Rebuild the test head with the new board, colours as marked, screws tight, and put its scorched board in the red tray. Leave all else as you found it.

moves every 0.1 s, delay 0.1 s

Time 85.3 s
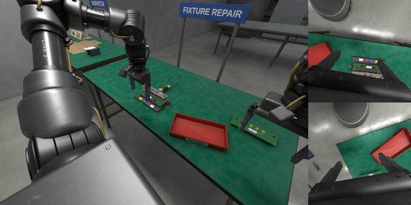C540 R570578300500600500435500576110e570483235 L481595379500600500435500576110e425509356 E550540

hold
R500498500 L500498500
R500495500e500495500 L500495500e500495500
R500490500e500489500 L500490500e500490500
R500485499e500484500 L500485499e500484501
R500480499e500480500 L500480499e500480500
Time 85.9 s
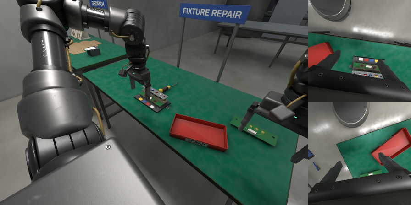C540 R570578300500600500435500576110e570483235 L481595379500600500435500576110e425509356 E550540

R500476499e500478499 L500475499e500477499
R500473500e499477498 L500473500e500476498
R500476500e499478499 L500476500e500478499
R500477500e499478499 L500477500e500478500
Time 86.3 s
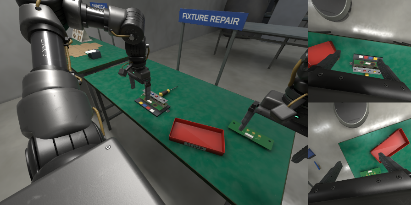C540 R570577300500600500435500576110e569483234 L481594379500600500435500576110e425508356 E550540

R500478500e500478500 L500478500e500478500
R500477500e500478500 L500477500e500477500
R500479499e501479500 L500479499e500479500
R501480499e501480500 L500480499e500480501
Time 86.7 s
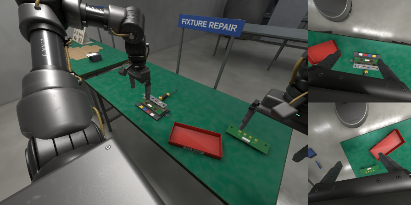C540 R570576300500600500435500576110e569482234 L481594379500600500435500576110e425508355 E550540

R501480500e500479500 L500479500e500479500
R500479500e500479501 L500479500e500478500
R500478500e500478500 L500478500e500478500
R500478500e500478500 L500478500e500478500
